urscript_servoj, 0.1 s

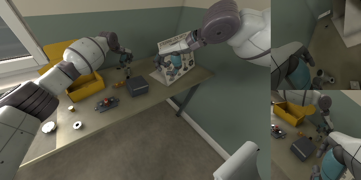R joints 142 93 -92 139 80 -68 35, 542 -349 201, 0 0 -100, 97 25 0, 13, tips 24 35 133, 26 82 135, 9 54 92. L joints 112 0 -70 61 71 -61 -4, 879 -286 82, 1 -4 -100, -50 86 -4, 22, tips 24 -29 133, 25 -88 135, 9 -54 92. Torso joints 282. Base. Camera 249 -38 483, 63 -32 -71, -46 -89 0
servoj([2.4868, 1.6165, -1.6109, 2.4223, 1.3907, -1.1953, 0.6051]) # right
rq_move(228) # right
set_thumb([0.024, 0.035, 0.133]) # right
set_index([0.026, 0.082, 0.135]) # right
set_middle([0.009, 0.054, 0.092]) # right
servoj([1.9557, 0.0001, -1.2160, 1.0602, 1.2324, -1.0656, -0.0705]) # left
rq_move(209) # left
set_thumb([0.024, -0.029, 0.133]) # left
set_index([0.025, -0.088, 0.135]) # left
set_middle([0.009, -0.054, 0.092]) # left
set_torso([0.282])
set_base([0.000, 0.000, 0.0000])

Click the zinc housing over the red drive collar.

servoj([2.4869, 1.6181, -1.6109, 2.4226, 1.3917, -1.1935, 0.6042]) # right
set_thumb([0.024, 0.034, 0.133]) # right
set_index([0.025, 0.082, 0.135]) # right
servoj([1.9509, -0.0029, -1.2179, 1.0566, 1.2220, -1.0513, -0.0714]) # left
rq_move(208) # left
set_base([0.000, 0.000, 0.0002])
